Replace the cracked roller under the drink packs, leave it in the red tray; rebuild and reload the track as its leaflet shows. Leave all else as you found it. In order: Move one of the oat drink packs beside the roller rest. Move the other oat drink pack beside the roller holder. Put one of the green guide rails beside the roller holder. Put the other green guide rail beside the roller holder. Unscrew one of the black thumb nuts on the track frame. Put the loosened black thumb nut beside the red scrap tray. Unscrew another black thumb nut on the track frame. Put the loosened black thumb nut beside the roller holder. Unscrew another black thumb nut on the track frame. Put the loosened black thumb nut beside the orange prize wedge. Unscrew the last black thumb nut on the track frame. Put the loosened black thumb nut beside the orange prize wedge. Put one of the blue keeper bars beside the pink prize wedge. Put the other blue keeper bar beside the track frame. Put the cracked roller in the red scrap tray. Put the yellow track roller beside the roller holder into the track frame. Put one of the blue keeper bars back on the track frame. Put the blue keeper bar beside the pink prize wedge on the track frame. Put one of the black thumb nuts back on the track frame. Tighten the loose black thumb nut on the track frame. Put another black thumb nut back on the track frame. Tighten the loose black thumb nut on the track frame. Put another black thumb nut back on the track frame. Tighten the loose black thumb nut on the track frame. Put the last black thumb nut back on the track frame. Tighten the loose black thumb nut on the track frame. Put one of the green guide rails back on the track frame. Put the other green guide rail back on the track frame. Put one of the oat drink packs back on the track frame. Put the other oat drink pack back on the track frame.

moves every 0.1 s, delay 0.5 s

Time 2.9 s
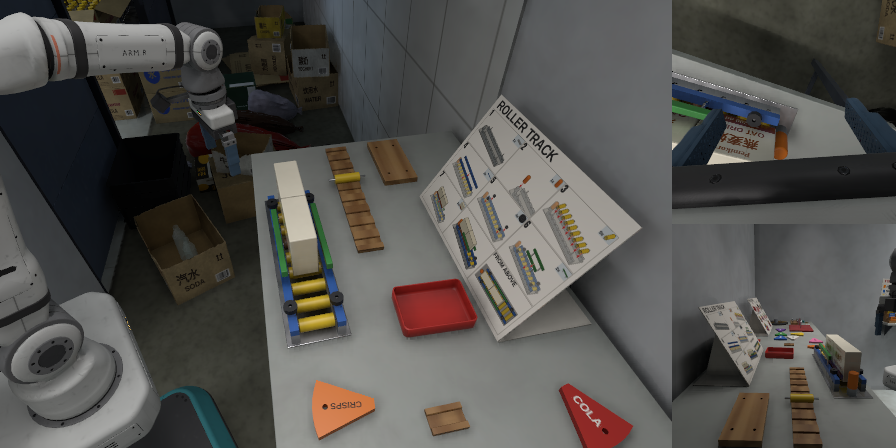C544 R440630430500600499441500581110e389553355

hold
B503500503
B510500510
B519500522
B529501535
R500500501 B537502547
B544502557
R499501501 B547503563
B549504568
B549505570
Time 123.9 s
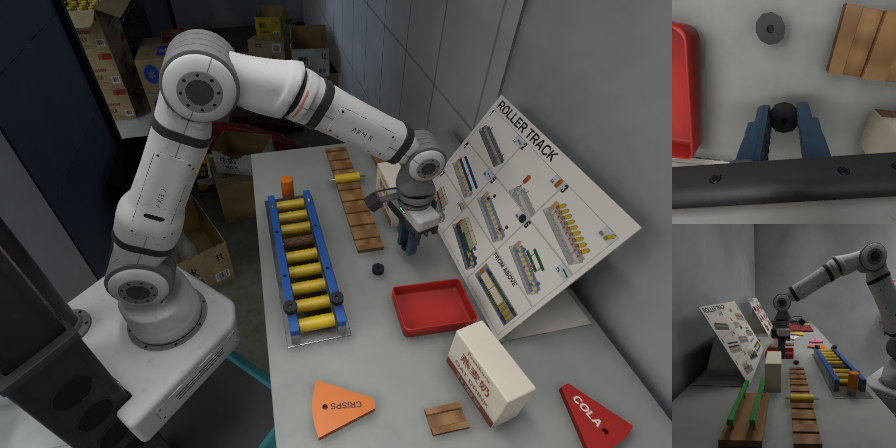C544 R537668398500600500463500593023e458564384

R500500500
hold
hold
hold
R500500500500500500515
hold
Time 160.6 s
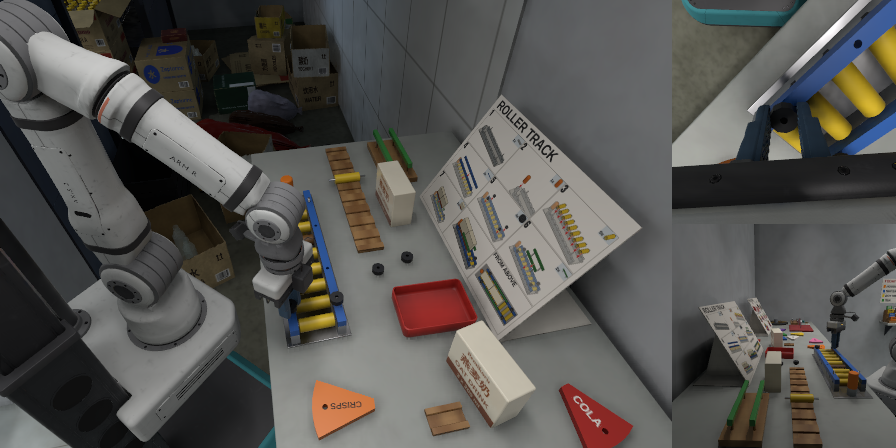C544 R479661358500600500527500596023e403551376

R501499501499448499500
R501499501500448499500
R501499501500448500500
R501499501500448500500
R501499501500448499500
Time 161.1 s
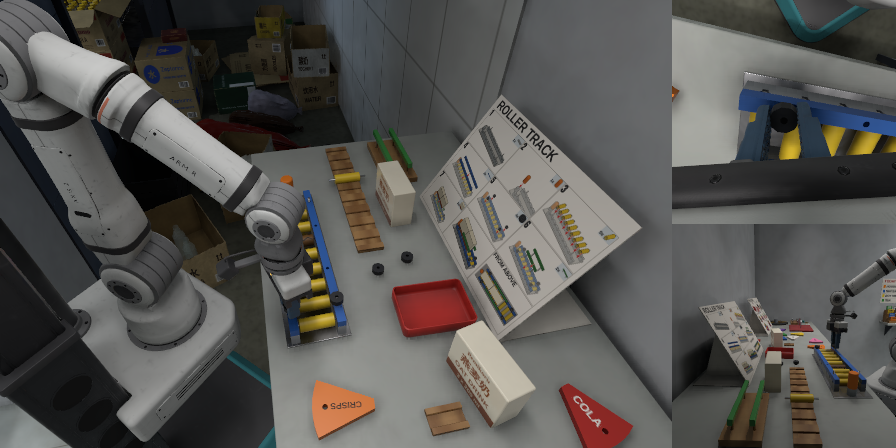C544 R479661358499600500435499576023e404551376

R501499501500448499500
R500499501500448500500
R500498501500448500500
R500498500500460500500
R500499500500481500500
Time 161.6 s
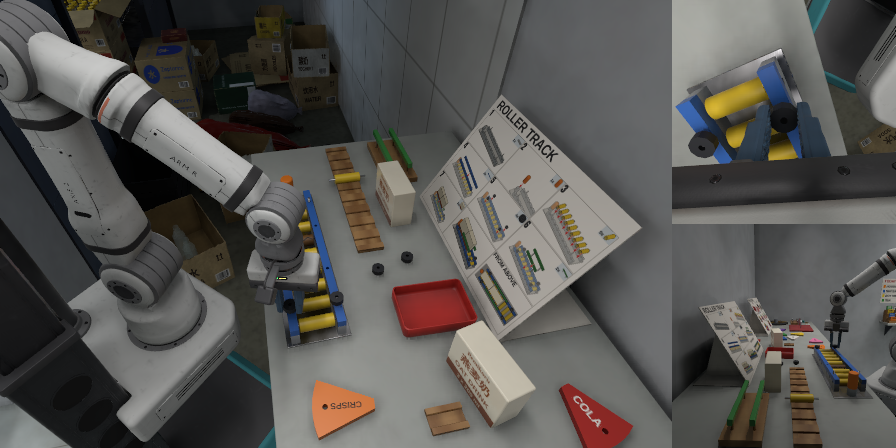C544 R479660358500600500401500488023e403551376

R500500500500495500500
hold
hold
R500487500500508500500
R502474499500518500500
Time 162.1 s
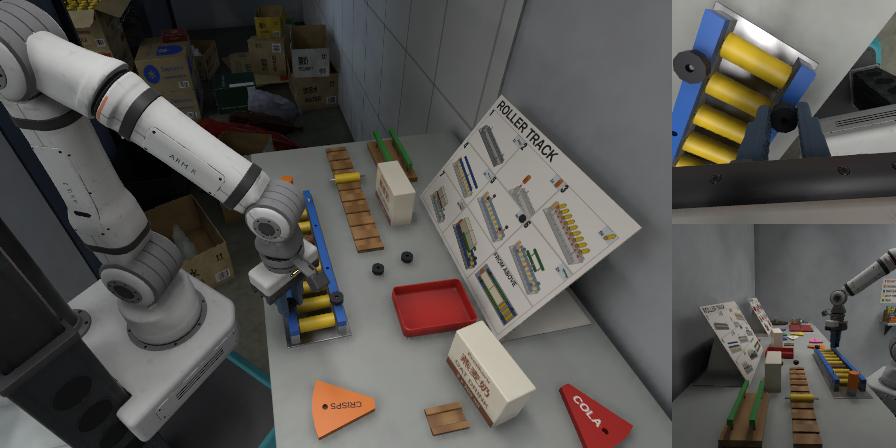C544 R479660358500600500436500423023e403551377

R510475494500532500500
R520484489500544500500
R526494486500549500500
R527501486500550500500
R527505485501551500500
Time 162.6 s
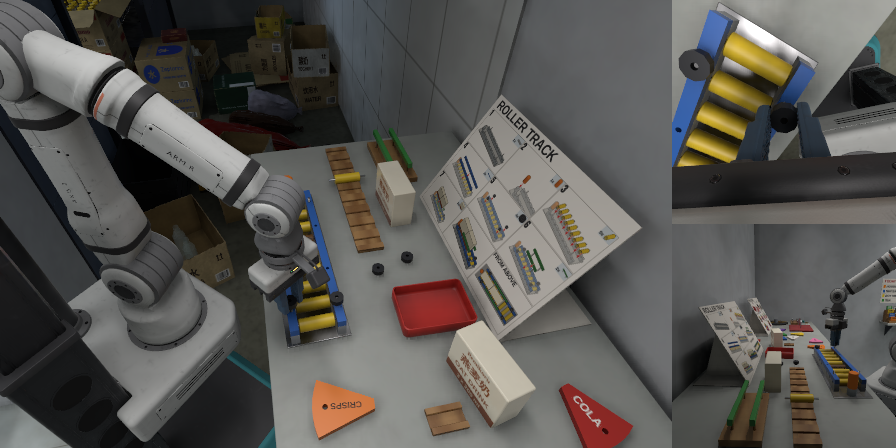C544 R480654358500600500427500432023e400551377

R527507485500551500500
R526508485500551500500
R526510486500551500500
R526512486500550500500
R525513487500550499500
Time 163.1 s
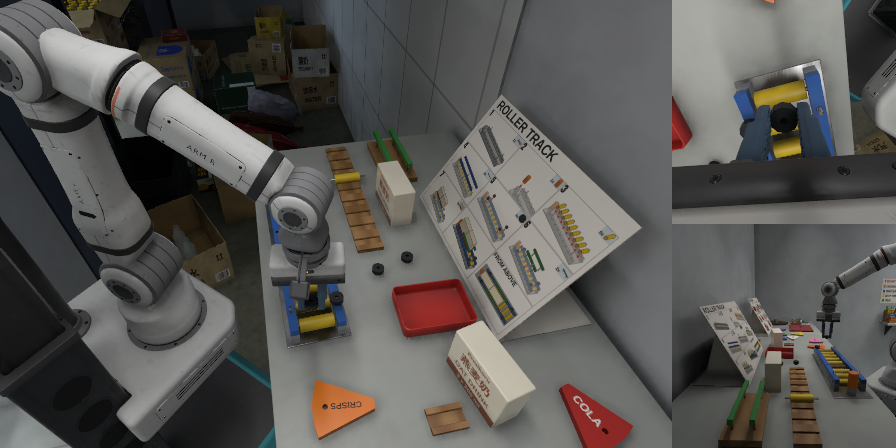C544 R493651351500600500401500515023e413551374

R522516488500551499500
R518521490500549500500
R512527493500538500500
R505530497500526500500
R501526499500513499500
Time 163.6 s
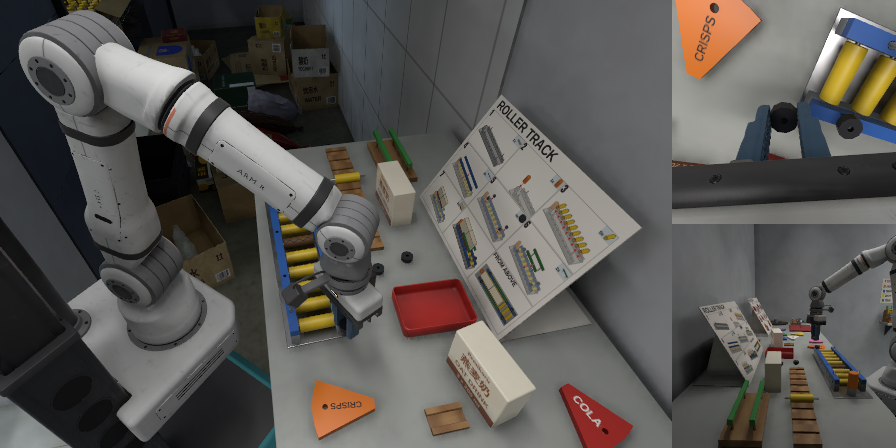C544 R507657343500600500455500589023e429553368

R500520500500504499500
R499510500
R500503500
hold
hold
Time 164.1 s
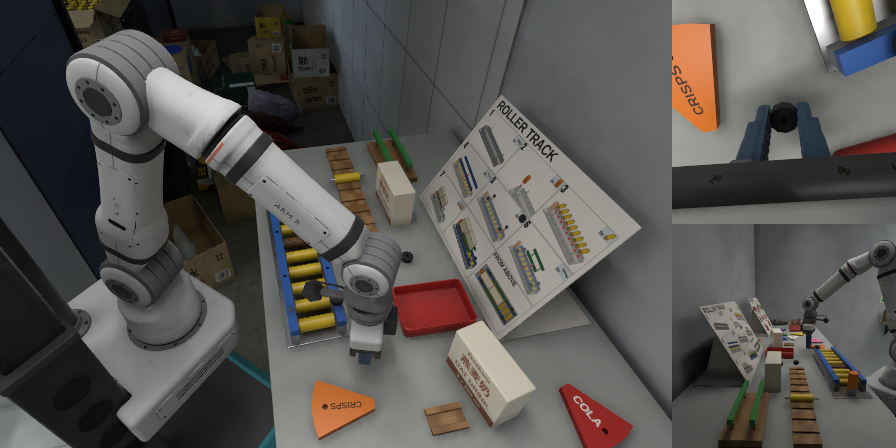C544 R512671340500600500515500599023e441557364

R500500500500500500515
hold
hold
hold
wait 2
R500492500500502500500
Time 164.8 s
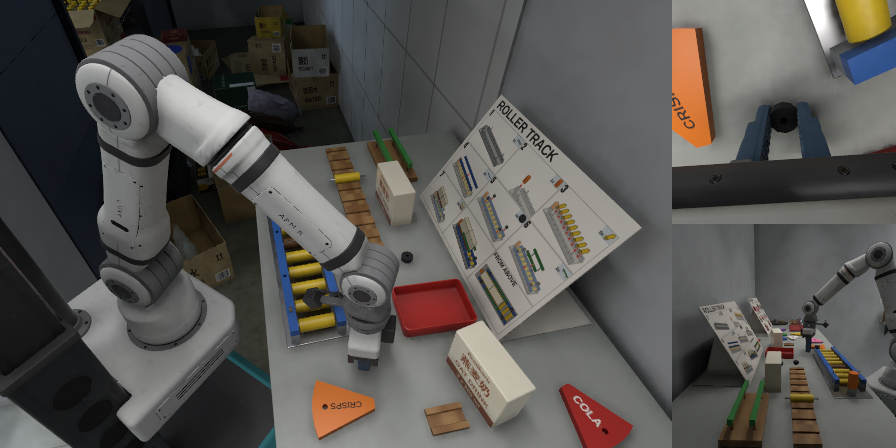C544 R512674340500600500515500599025e443557364

R500477501500506500500
R499469503500519500500
R496470506500537500500
R494474511500549501500
R492477516501552501500
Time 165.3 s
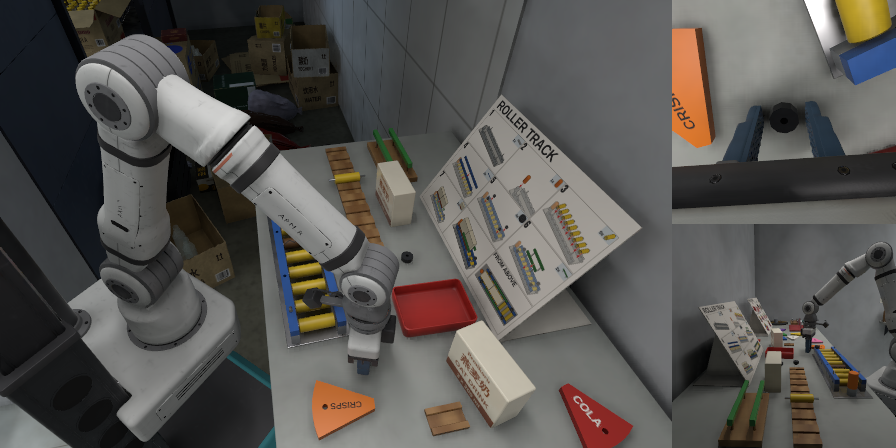C544 R512672340500600500516500599038e442557364

R490480519501553500500
R489482520500553500500
R489483521500552500500
R488485522501553500500
R487489522501553500500
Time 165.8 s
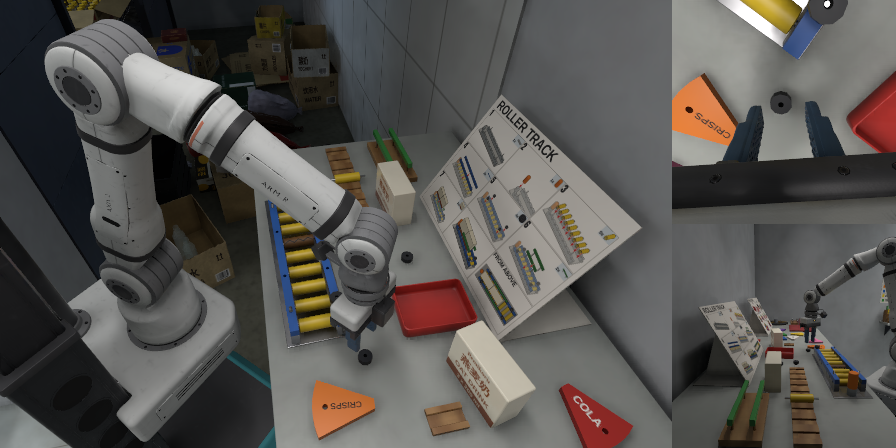C544 R510657345500600500575500566038e432554368

R487493523501552500500
R490502520501549500500
R493514514500545500500
R497517507500533500500
R499509502501515500500
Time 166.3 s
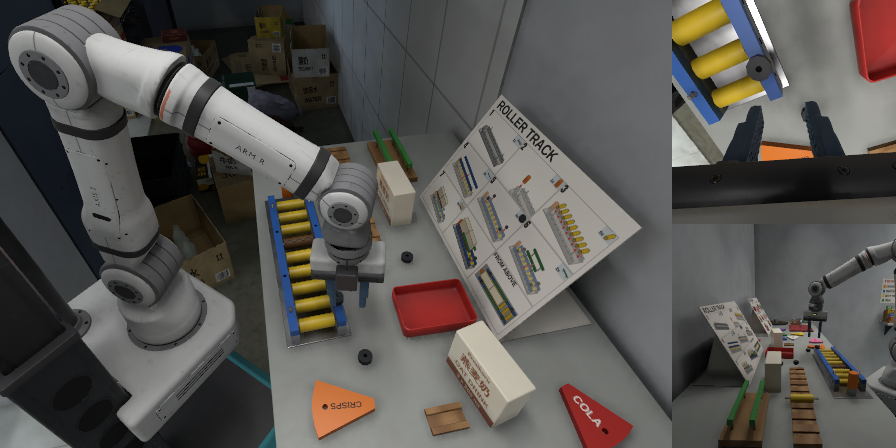C544 R503649356500600500596500473038e420551373

hold
R500499500500500500500
hold
hold
R501509500
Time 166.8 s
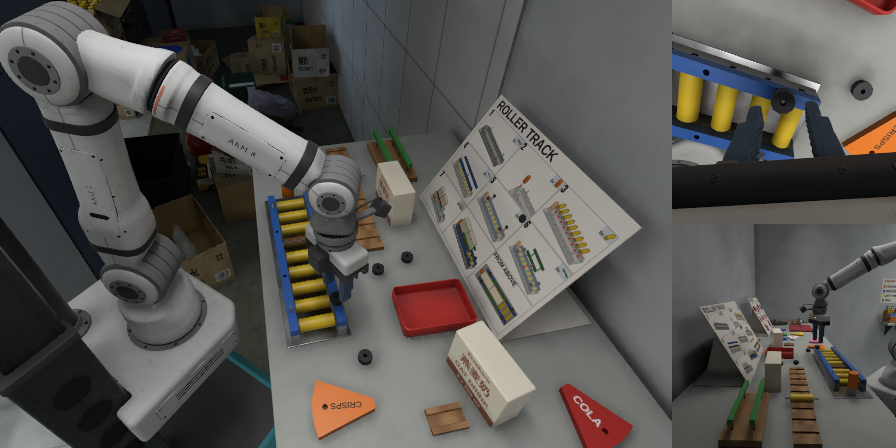C544 R500653363500600500558500419038e418551374

R501518501
R501519501
R500515500
R500508500
hold
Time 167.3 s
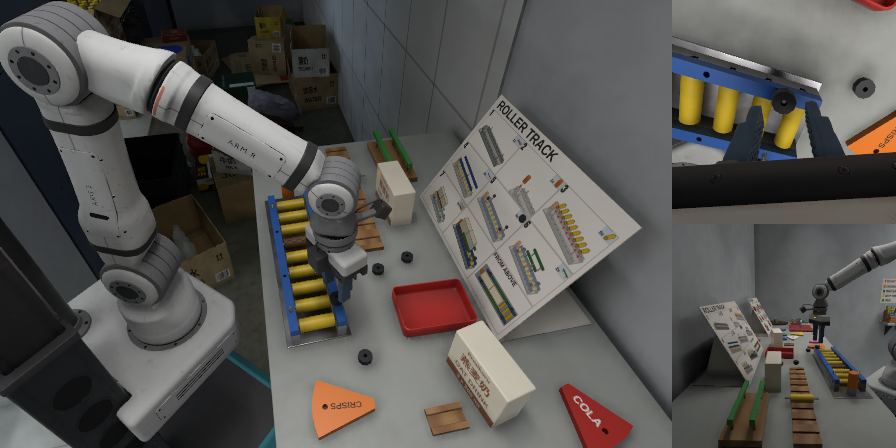C544 R500655363500600500558500419038e419551374

hold
hold
R500500500500500500476
hold
hold
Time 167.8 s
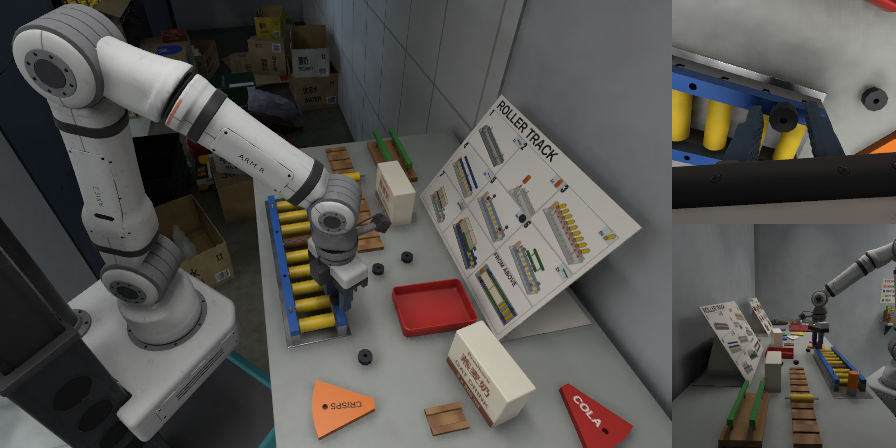C544 R500661363500600500558500419038e423552373

hold
hold
hold
R500500500500488500500
R500500500500467500500
R500500500500452500500
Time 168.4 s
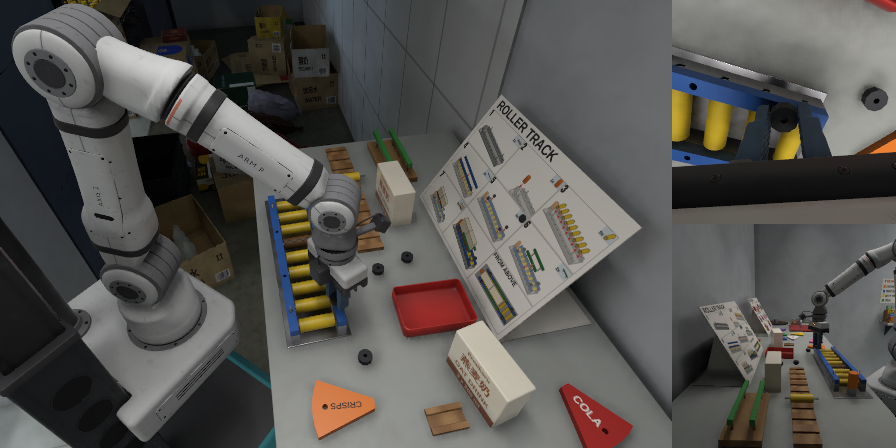C544 R500661363500600500558500419024e423552373

R500500500500447500500
R500500499500447500500
R500500499500447500500
R501500499499446500500
R501500499499446499500
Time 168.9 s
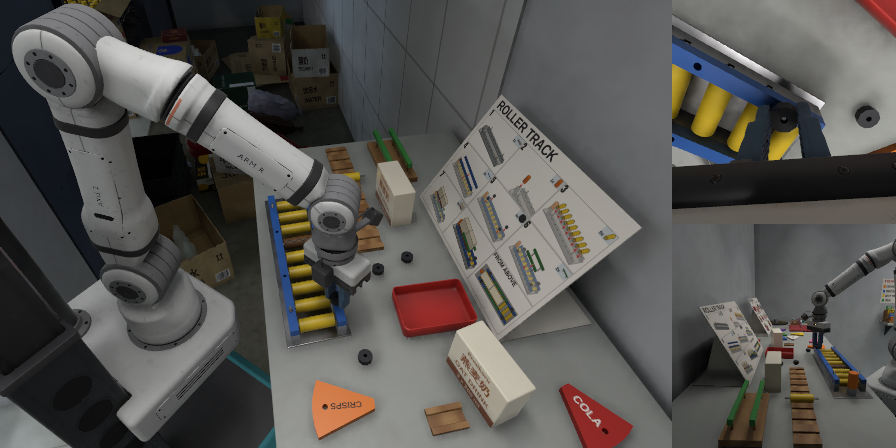C544 R500661363500600500587500450023e423552373

R501500499500447499500
R501500499500447499500
R501500500500447499500
R502500500500447499500
R502500500500447499500
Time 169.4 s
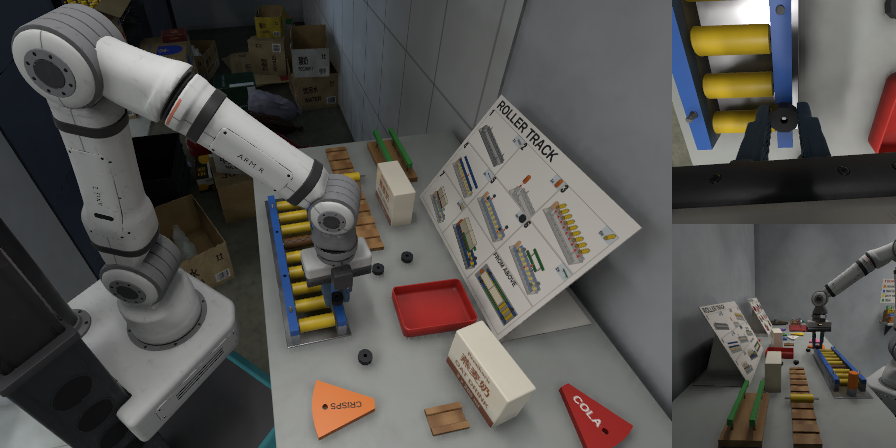C544 R500661363499600500588500547023e423552373

R502500500500446499500
R502500500500446499500
R502500501500447499500
R502500501500447499500
R502500501500447499500
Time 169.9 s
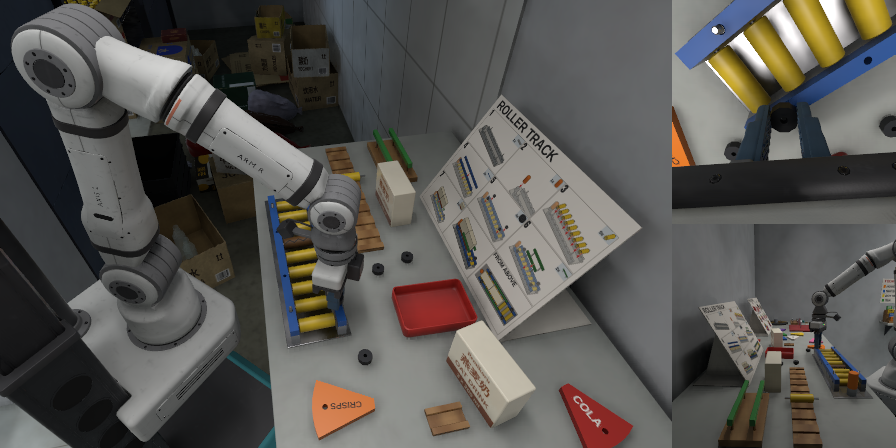C544 R500661363499600500508500600023e423552373

R502500501500447499500
R501500501500447499500
R501500502500446499500
R501500502500446499500
R501500502500447499500
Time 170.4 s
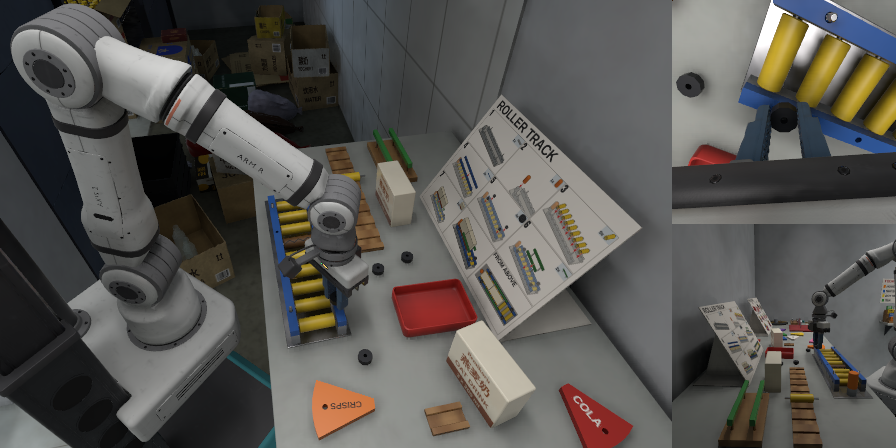C544 R500661363499600500420500560023e423552373

R501500502500447500500
R500500502500447500500
R500500502500447500500
R500500501500459500500
R500500501500480500500
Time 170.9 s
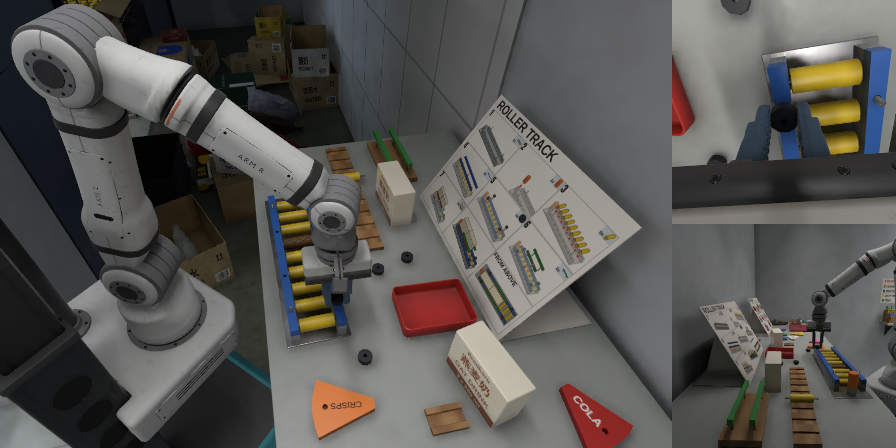C544 R500661363500600500406500465023e423552373

hold
hold
R500500501500500500510
hold
hold
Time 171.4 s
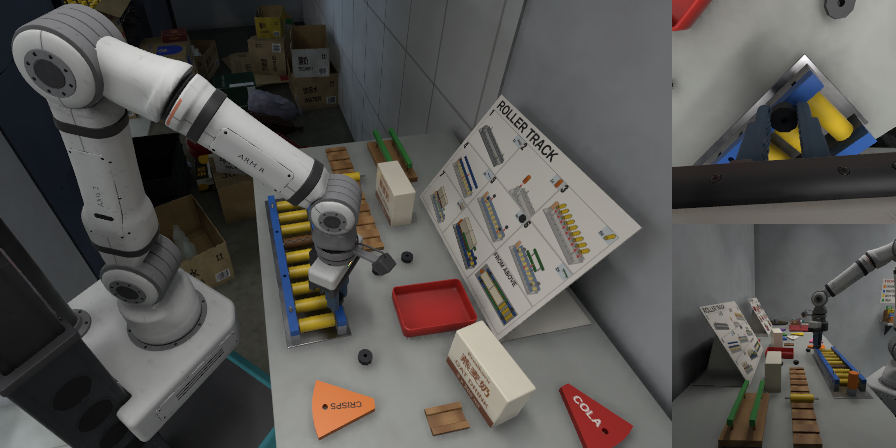C544 R500661363500600500458500409023e423552373

hold
R500500500500504500500
R500500500500522500500
R500500500500541500500
R500500500500550500500
R500500500500552500500
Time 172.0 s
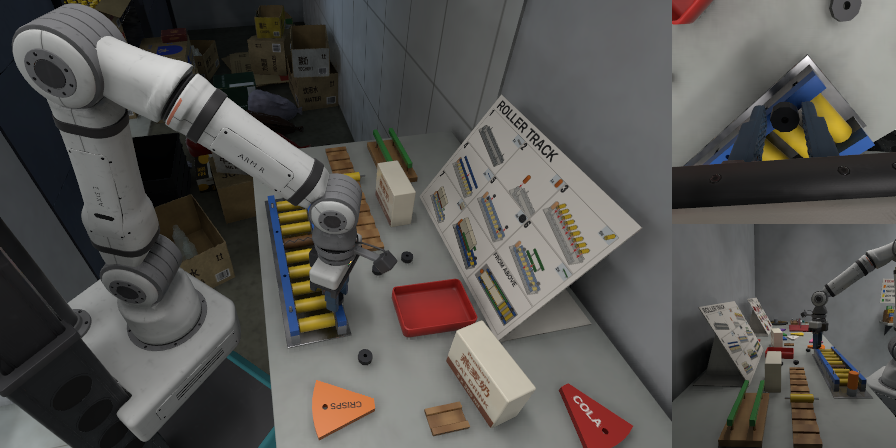C544 R500661363500600500459500409033e423552373

R500500500500552500500
R500500500500552500500
R500500500500552500500
R500499500500552500500
R500499500501552500500
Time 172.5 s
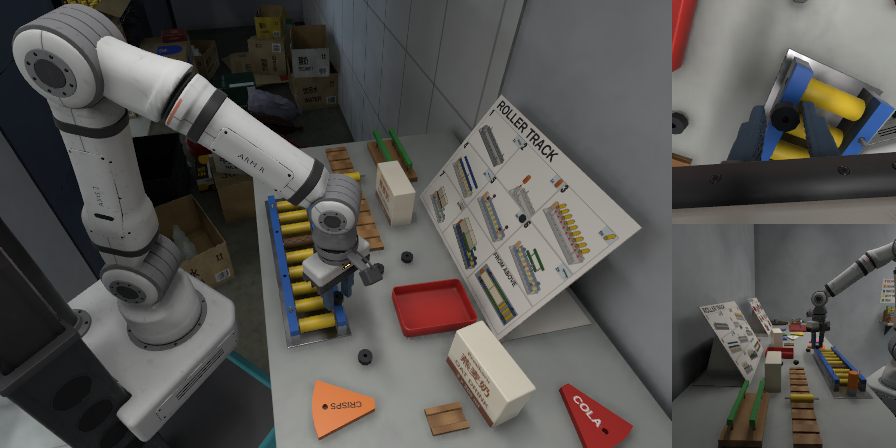C544 R500661363500600500414500450033e423552373

R500500500501552500500
R500500500500552500500
R500500500500552500500
R500500500500552500500
R500500500500552500500
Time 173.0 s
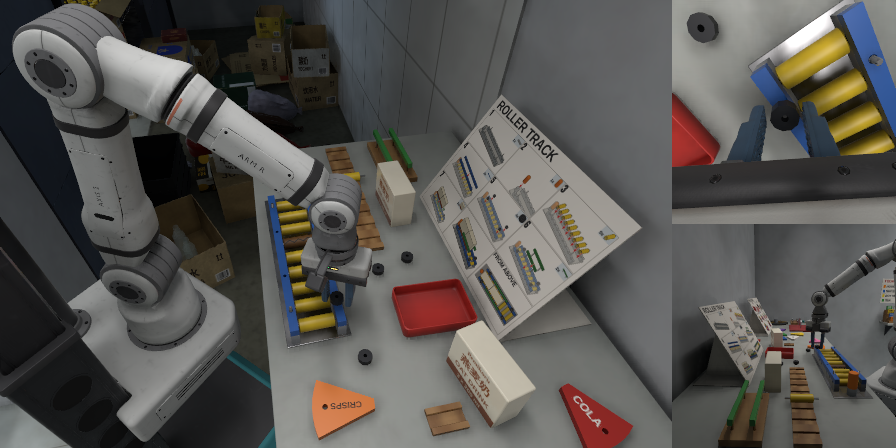C544 R500661363500600500410500544033e423552373

R500500500500552500500
R499500500501552500500
R500500500501552500500
R500500500500552500500
R500500500500551500500
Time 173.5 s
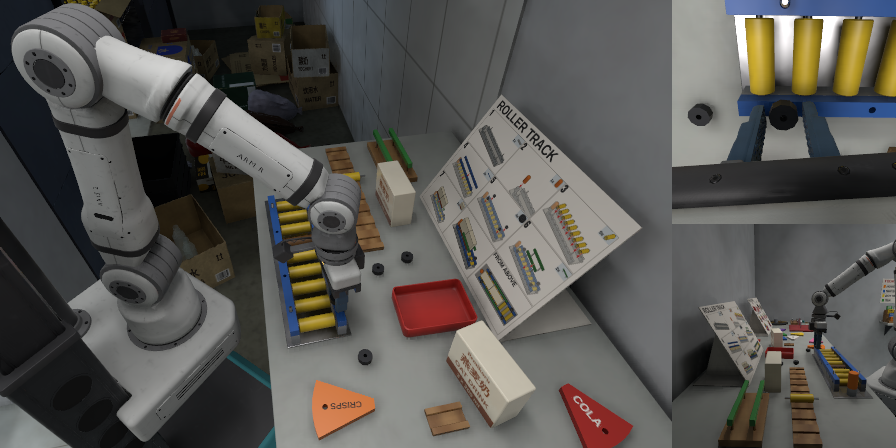C544 R500661363500600500487500599033e423552373

R500499500500551500500
R500499500501552500500
R500500500501552500500
R500500500500552500500
R500500500500552500500
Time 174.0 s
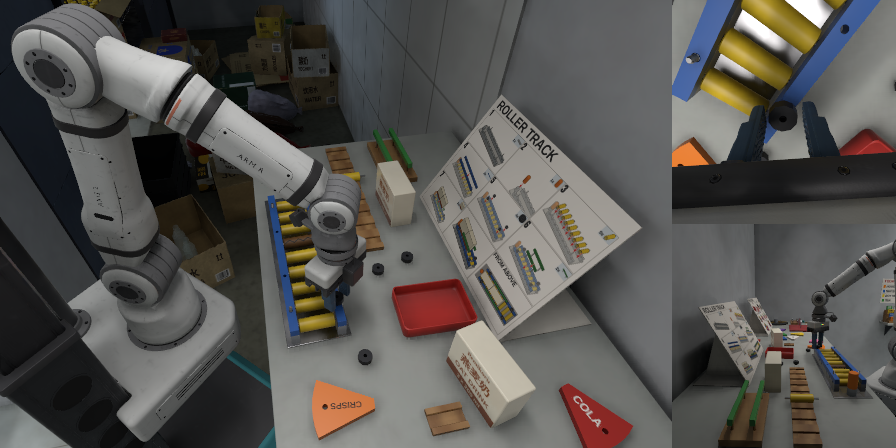C544 R500661363500600500575500566033e423552373

R500500500500552500500
R500500500500552500500
R500500500500552500500
R500500500500548500500
R500500500500530500500
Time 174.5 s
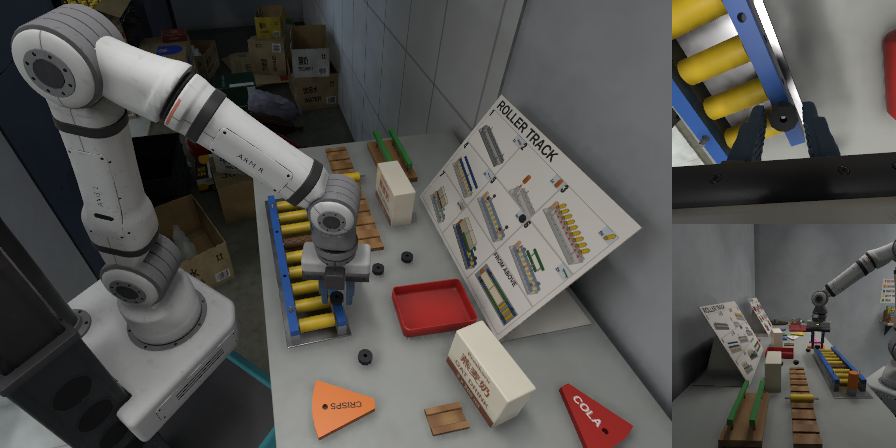C544 R500661363500600500597500475033e423552373

R500500500500511500500
hold
hold
R500500500500500500481
hold
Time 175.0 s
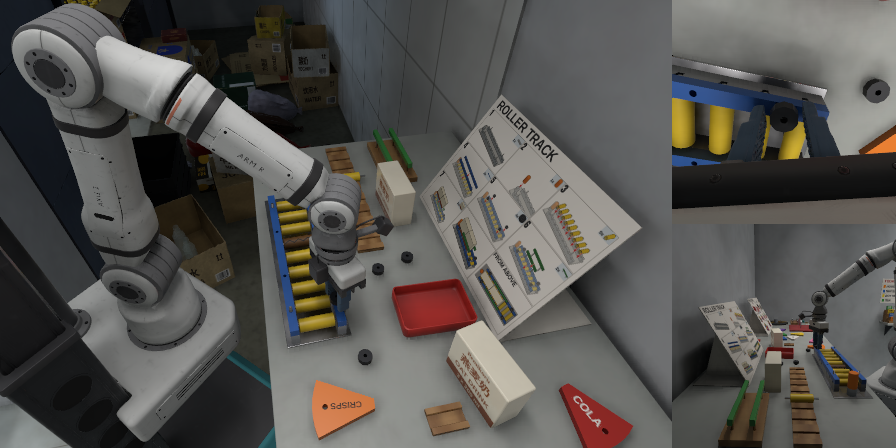C544 R500661363500600500538500408033e423552373

hold
hold
hold
hold
R500499500500496500500
R500499500500476500500
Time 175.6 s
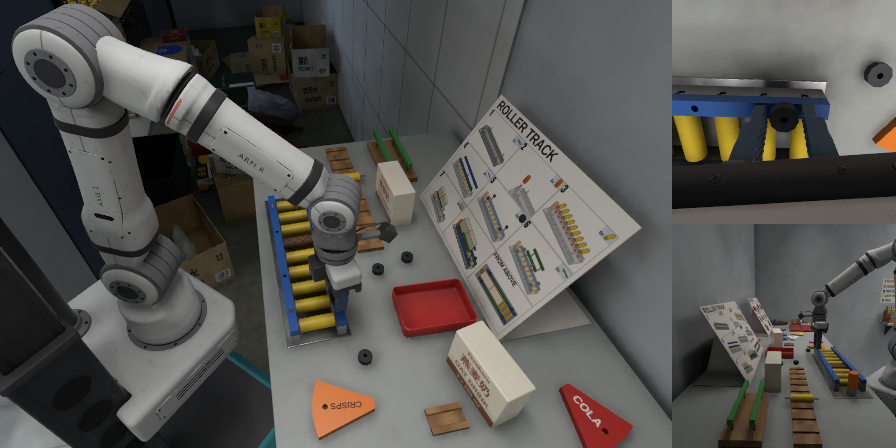C544 R500661363500600500534500406024e423552373

R500499500500455500500
R500499500500446500500
R500499500500445500500
R500499500500445500500
R500499500500445500500
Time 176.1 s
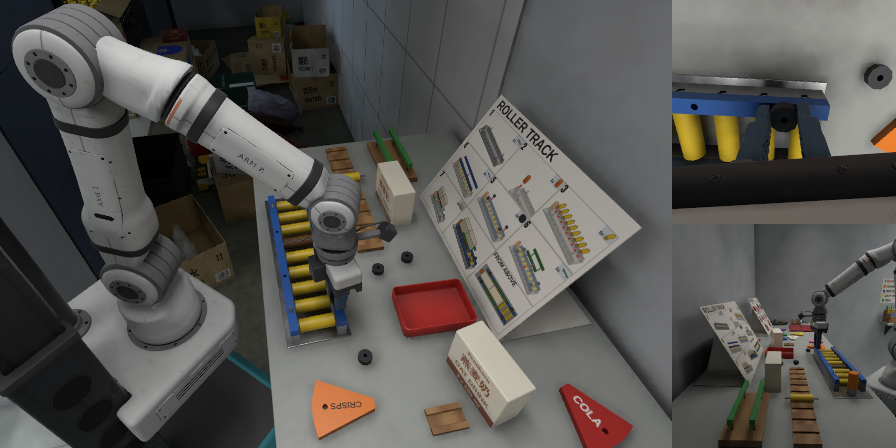C544 R500661363500600500548500412023e423552373

R501499500500445500500
R501499500500444500500
R501499500500444500500
R501499500500445499500
R501499500500445499500
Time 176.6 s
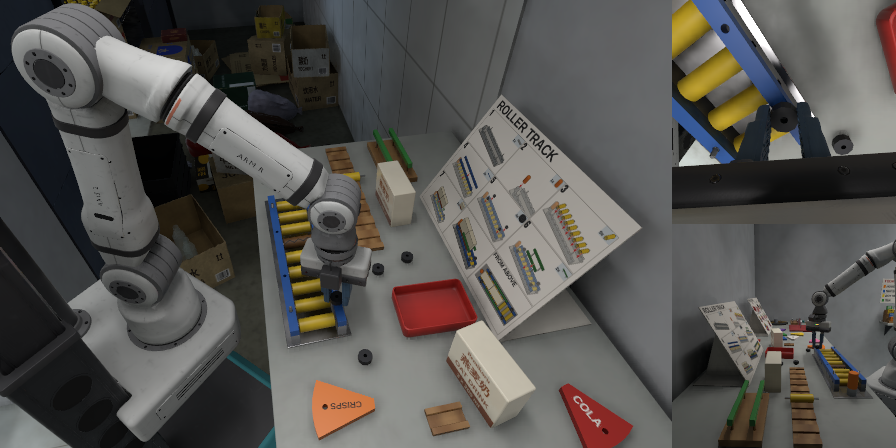C544 R500661363500600500600500496023e423552373

R501499500499444499500
R501499500500444499500
R501499500500445499500
R501499500500445499500
R501499501500444499500
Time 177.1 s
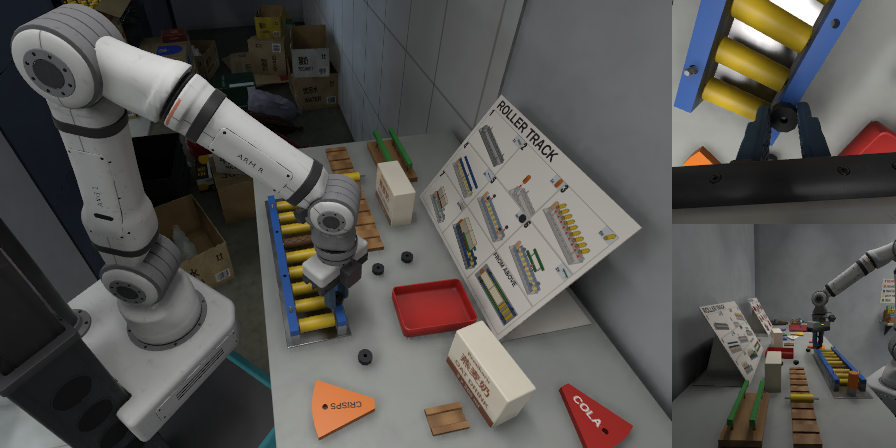C544 R500661363499600500554500584023e423552373

R501499501500444499500
R501499501500445499500
R501499501500445499500
R501499501500444499500
R501499501500444499500
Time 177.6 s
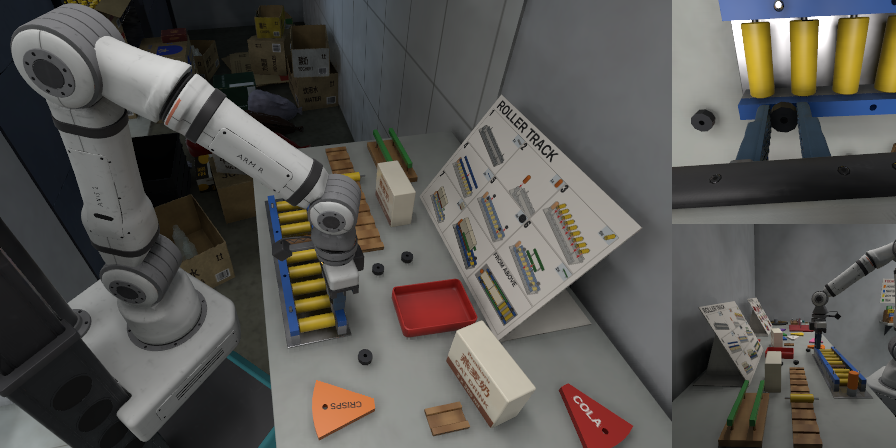C544 R500661363499600500453500588023e423552373

R501499501500445499500
R501499501500445499500
R501499501500444499500
R500499501500444499500
R500499501500449499500
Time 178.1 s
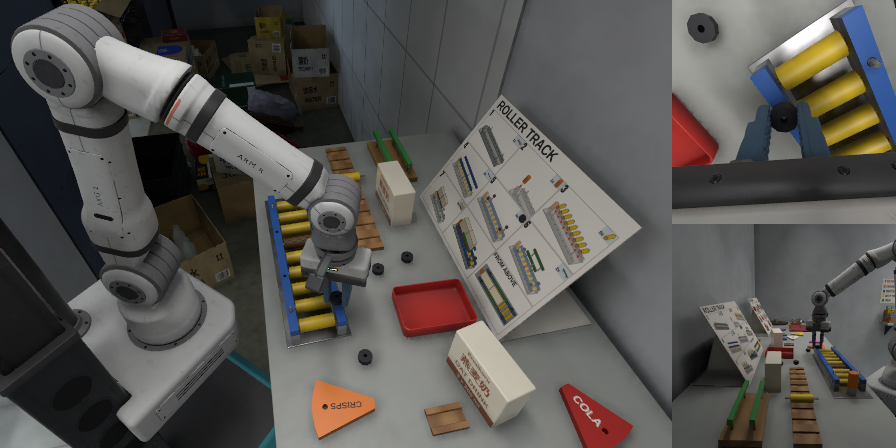C544 R500661363499600500400499504023e423552373

R500499501500468499500
hold
R500499501500498499500
hold
R500499501500500500510
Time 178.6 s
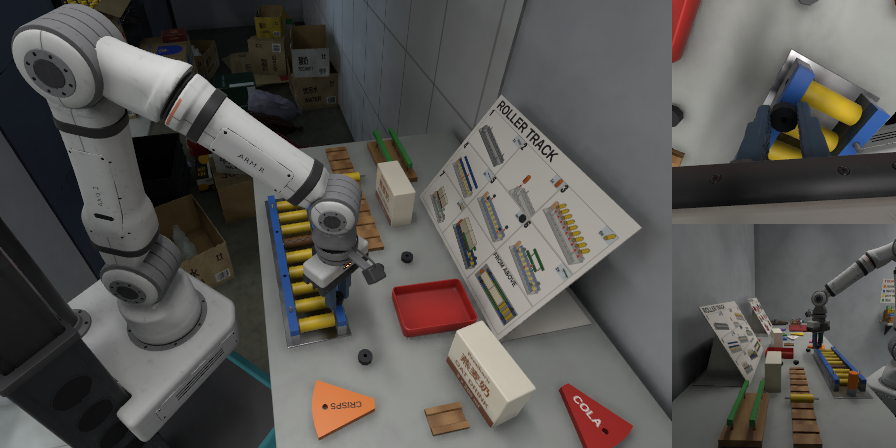C544 R500661363499600500445500417023e423552373

hold
hold
hold
R500500500500504499500
R500500500500522500500
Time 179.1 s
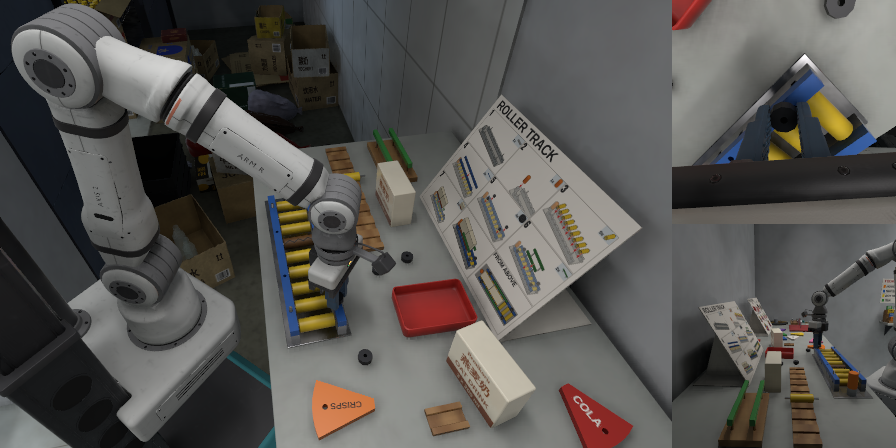C544 R500661363499600500454500411026e423552373

R500500500500542500500
R500500500500551500500
R500500500501552500500
R500500500501552500500
R500500500500552500500
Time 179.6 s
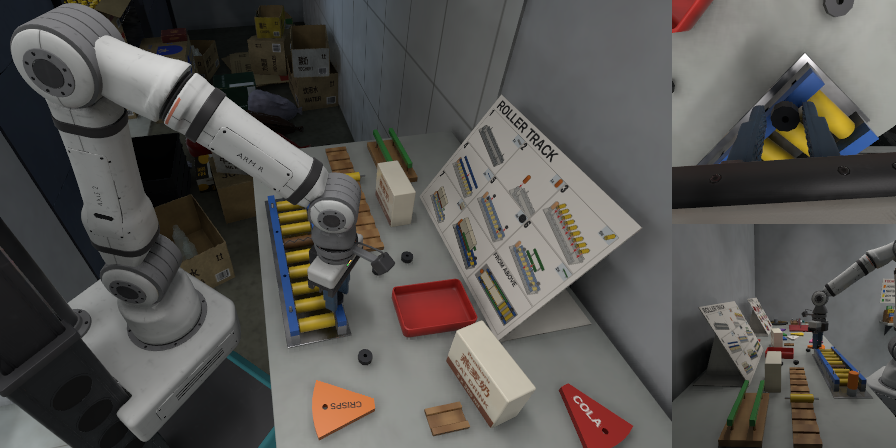C544 R500661363500600500442500418033e422552373

R500500500500551500500
R500500500500551500500
R500500500500552500500
R500500500500552500500
R500500500501552500500
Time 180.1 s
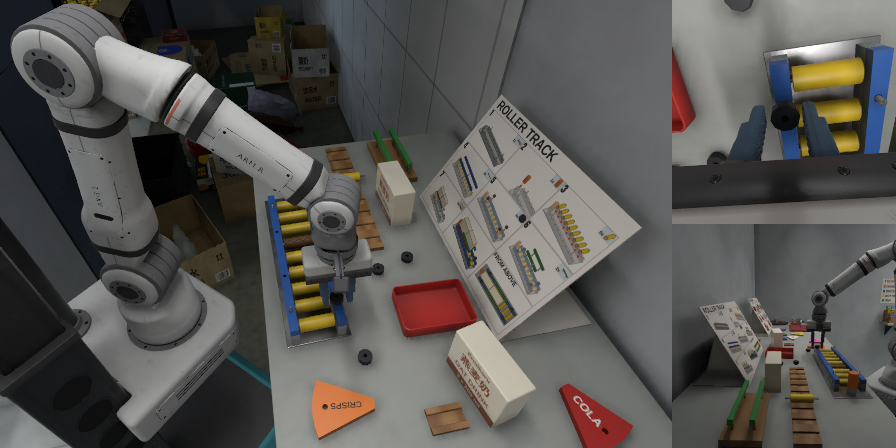C544 R500661363500600500400500502033e422552373

R500500500501552500500
R500500500501552500500
R500500500500552500500
R500500500500552501500
R500499500501552500500
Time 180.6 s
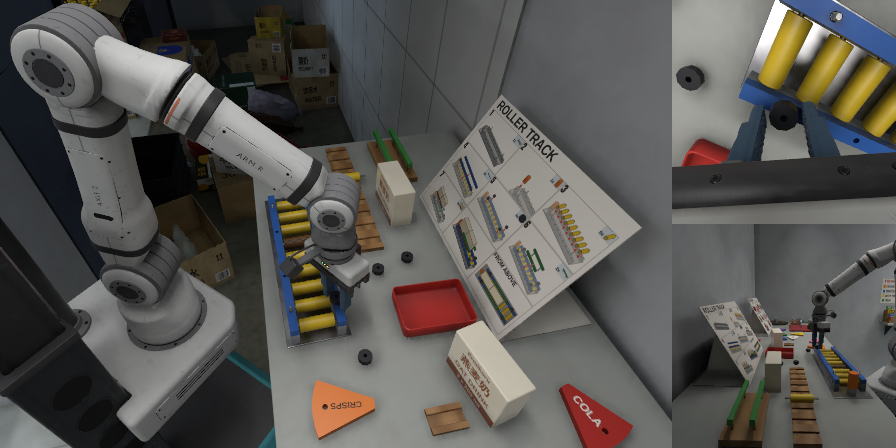C544 R500661363500600500446500584033e422552373

R500499500501552500500
R499500500500552500500
R500500500500552500500
R500500500500552500500
R500500500501552500500
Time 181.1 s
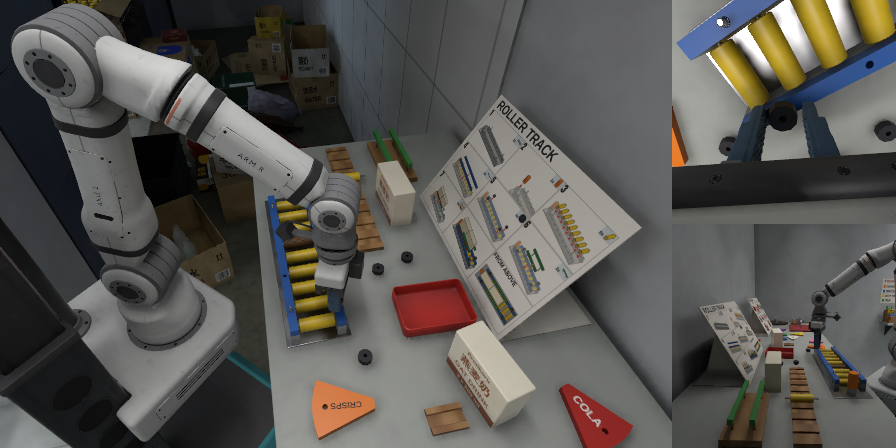C544 R500661363500600500540500592033e422552373

R500500500501552500500
R500500500500552500500
R500500500500552500500
R500500500500552500500
R500500500500552500500
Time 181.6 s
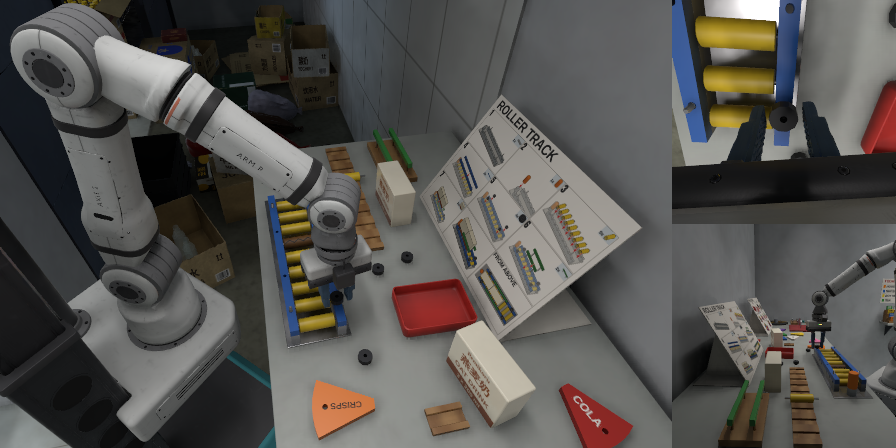C544 R500661363500600500598500518033e422552373

R500499500500551500500
R500499500501548500500
R500500500500530500500
R500500500500511500500
hold
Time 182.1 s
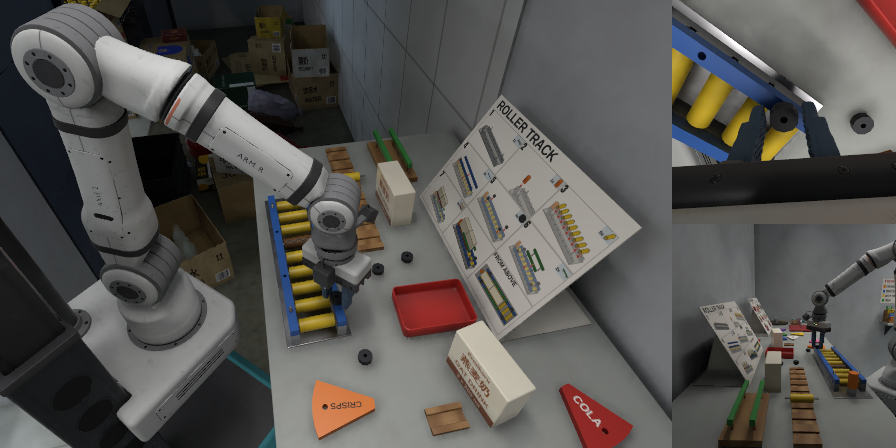C544 R500661363500600500569500428033e422552373

hold
R500500500500499500481
hold
hold
hold
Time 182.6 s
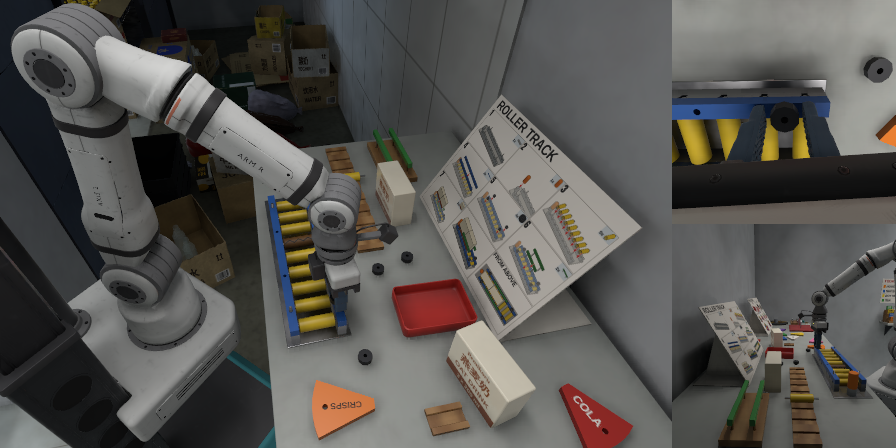C544 R500661363500600500529500404033e422552373

hold
hold
R500500500500488500500
R500500500500466500500
R500500500500450500500
R500500500499445500500
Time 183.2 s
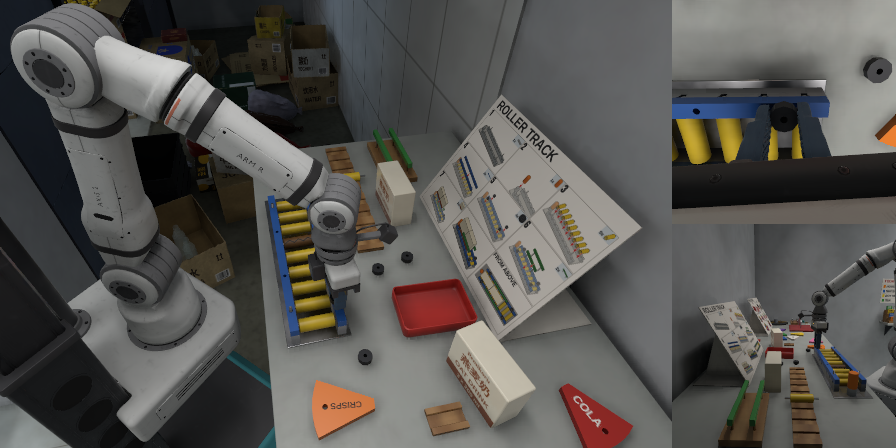C544 R500661363500600500530500405023e422552373

R500500500499444500500
R500500500499444500500
R500500500500445499500
R501500500500445499500
R501500500499444499500
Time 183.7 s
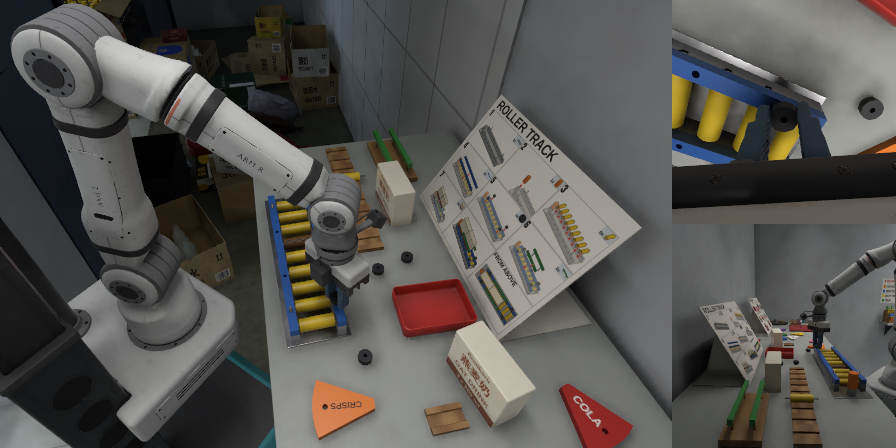C544 R500661363500600500582500442023e423552373

R501500500499444499500
R501500500500445499500
R501500500500445499500
R501500500500445499500
R501500500500445499500
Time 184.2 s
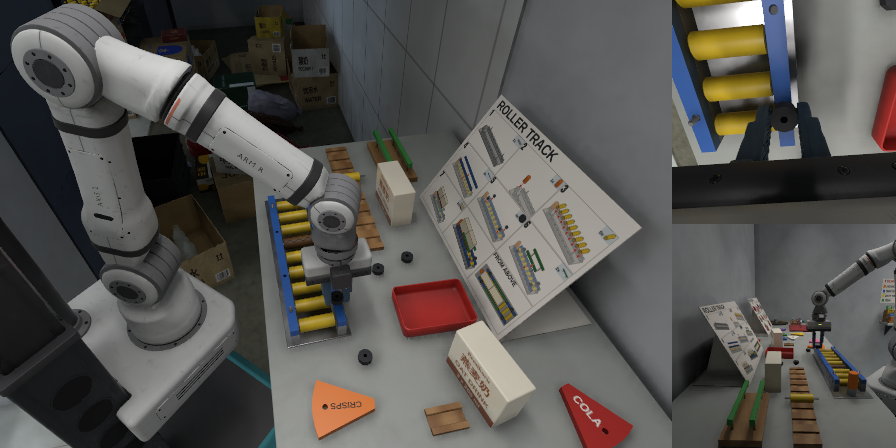C544 R500661363499600500591500542023e423552373

R501500500500444499500
R501500500500444499500
R501500501500445499500
R501500501500445499500
R501500501500444499500
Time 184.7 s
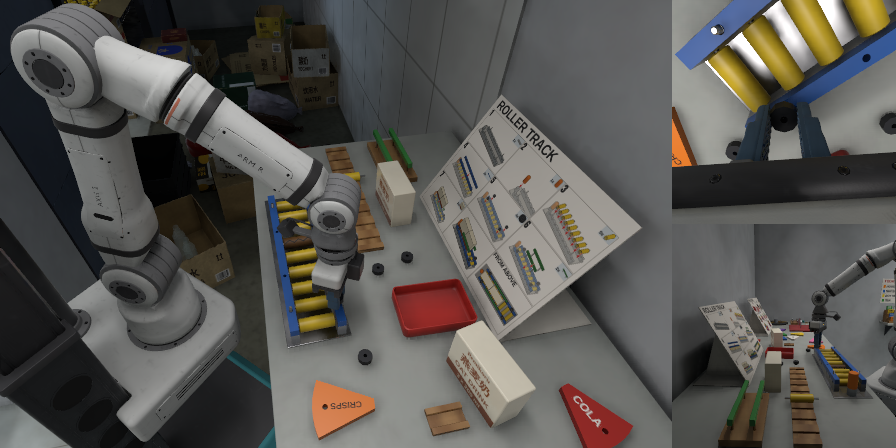C544 R500661363499600500509500600023e422552373

R501500501500444499500
R501500501500445499500
R501500501500445499500
R501500501500445499500
R501500501500445499500
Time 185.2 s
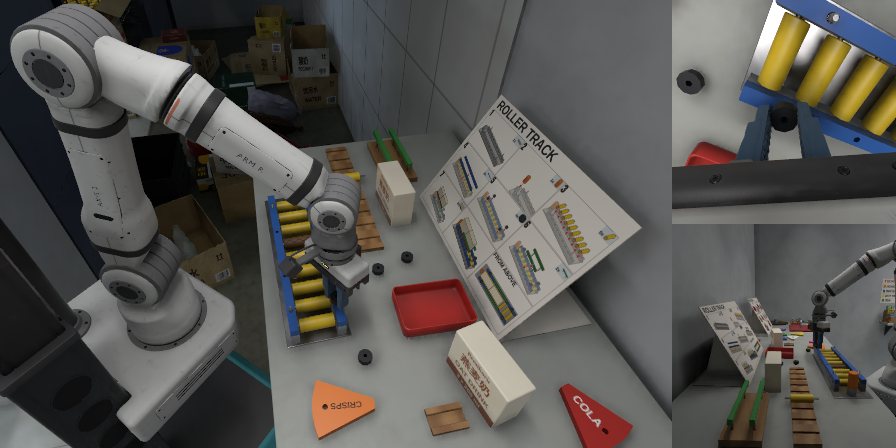C544 R500661363499600500418499557023e422552373

R501500501500444499500
R500500501500444499500
R500500501500457499500
R500500501500479499500
hold
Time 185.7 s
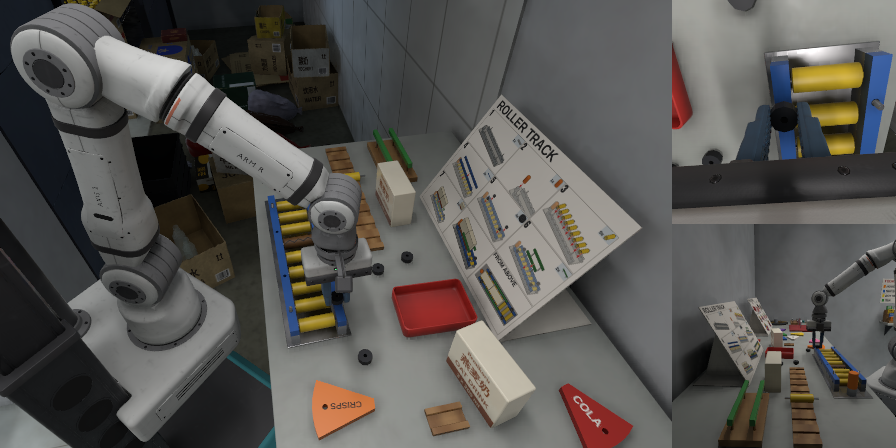C544 R500661363499600500409499458023e423552373

hold
R500500501500501500510
hold
hold
hold
